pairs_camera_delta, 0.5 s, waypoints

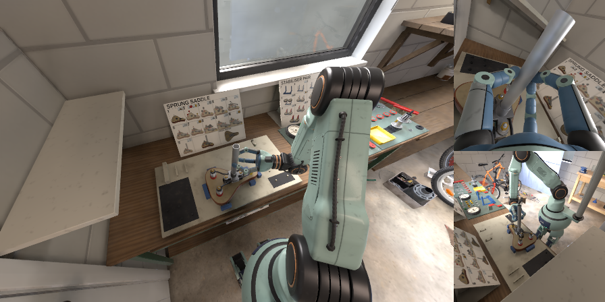R 35 35 626, -100 -6 1, 6 -78 62, 15, tips 0 -26 147, 8 8 142, -7 8 142. Base. Head -22 51. Camera 709, 0 -63 -77

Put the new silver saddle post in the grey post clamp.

position x=+0 y=+5 z=+6 grip=-15 thumb thumb_x=+0 thumb_y=+32 thumb_z=-17 index index_x=+1 index_y=-19 index_z=-5 middle middle_x=+1 middle_y=-20 middle_z=-7 | base forward=+0 left=+1 turn_left=+0.0 | head pan=+0.1 tilt=+0.0
